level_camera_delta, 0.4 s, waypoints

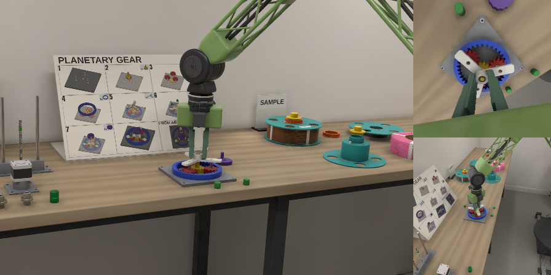R 4 474 1607, 0 100 0, 100 0 -5, 22. Base. Camera 521, 1 25 97, 100 -6 0

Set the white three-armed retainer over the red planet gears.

R500516500500500500478 B500500500
